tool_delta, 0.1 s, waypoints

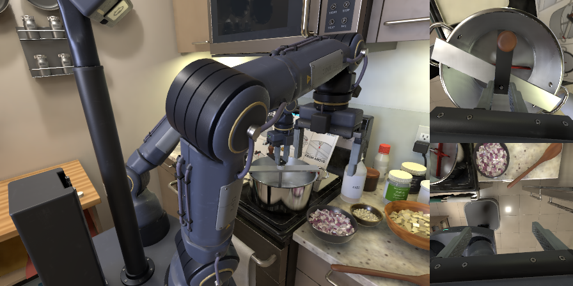R 228 242 464, 0 100 0, 66 0 -76, 110. L 237 410 809, 0 100 0, 95 0 31, 25. Base. Camera 585, -2 37 93, 100 5 0

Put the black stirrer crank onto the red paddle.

R500500500500500500500 L500500507500500500475 B500500500
